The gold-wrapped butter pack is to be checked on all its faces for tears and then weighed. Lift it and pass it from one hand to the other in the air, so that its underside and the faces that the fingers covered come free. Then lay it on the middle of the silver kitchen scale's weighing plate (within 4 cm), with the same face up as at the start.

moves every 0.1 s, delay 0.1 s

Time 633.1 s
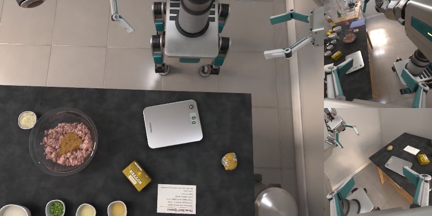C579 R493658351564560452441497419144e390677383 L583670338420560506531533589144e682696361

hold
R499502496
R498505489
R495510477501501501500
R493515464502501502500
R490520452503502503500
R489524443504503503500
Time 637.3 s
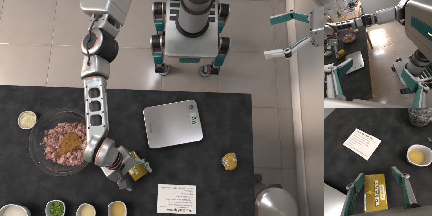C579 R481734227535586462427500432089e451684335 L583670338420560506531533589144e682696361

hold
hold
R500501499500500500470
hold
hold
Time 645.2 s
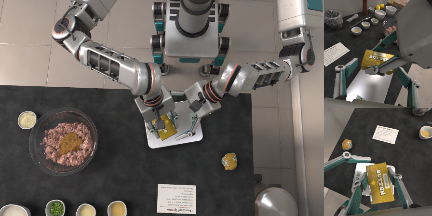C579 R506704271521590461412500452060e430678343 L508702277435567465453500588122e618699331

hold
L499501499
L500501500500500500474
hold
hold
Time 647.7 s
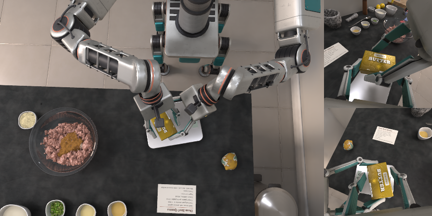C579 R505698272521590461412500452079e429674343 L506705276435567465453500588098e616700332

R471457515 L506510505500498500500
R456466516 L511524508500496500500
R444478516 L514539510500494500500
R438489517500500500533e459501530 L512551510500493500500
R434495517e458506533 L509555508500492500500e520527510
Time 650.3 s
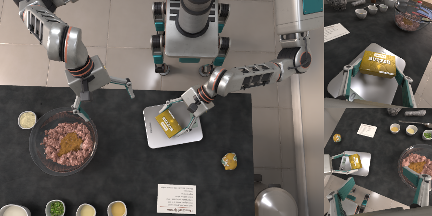C579 R462685285521590461412500452144e402670366 L511732280439567457443500582098e626714337

hold
L501502500
L501502500
R500500500
hold
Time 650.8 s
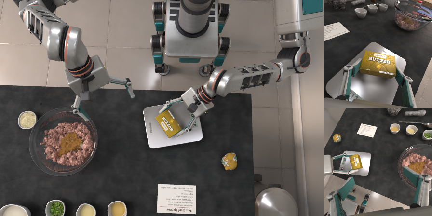C579 R462685285521590461412500452144e402670366 L511733280439567457443500582098e626715337

L500500500
hold
hold
hold
R500500500
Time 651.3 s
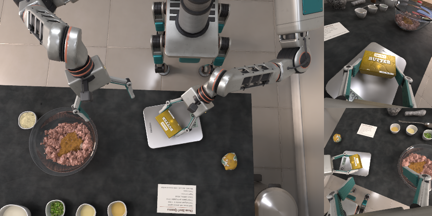C579 R462685285521590461412500452144e402670366 L511733280439567457443500582098e626715337

hold
L500500500500500500524
hold
hold
hold
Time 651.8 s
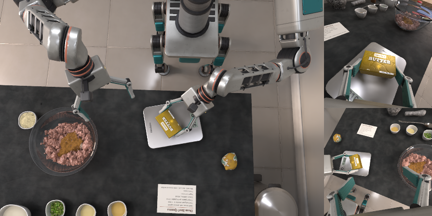C579 R462685285521590461412500452144e402670366 L511733280439567457443500582102e626715337

hold
hold
L502498501
L504492502
L509483505
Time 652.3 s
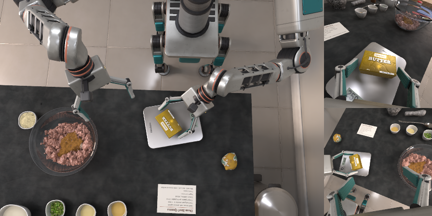C579 R462685285521590461412500452144e402670366 L511733280439567457443500582122e626715337

L513471509
L518461513500500500511
L523453515
L524449517500500499522
L524451516
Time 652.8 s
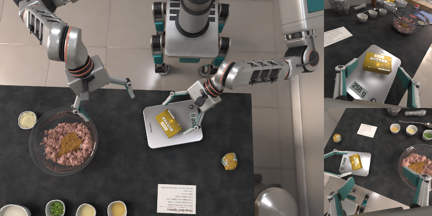C579 R462685285521590461412500452144e402670366 L517722284439566457443500582124e631709336

L520457514
L516467511
L511477507
L506487504
hold
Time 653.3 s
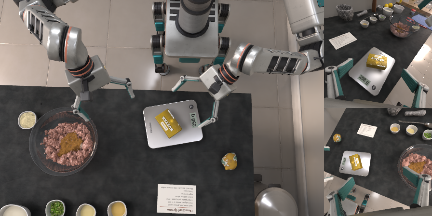C579 R462685285521590461412500452144e402670366 L525705289439567457443501582144e638698334

hold
hold
hold
hold
hold
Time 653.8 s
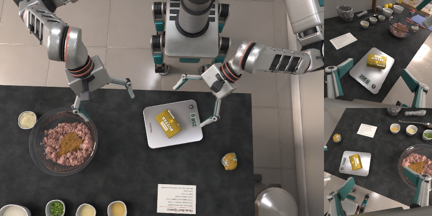C579 R462685285521590461412500452144e402670366 L525704290439567457443501582144e638698334

hold
hold
hold
hold
hold
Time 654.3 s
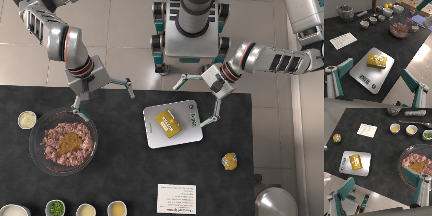C579 R462685285521590461412500452144e402670366 L525704290439567457443501582144e638698334

done
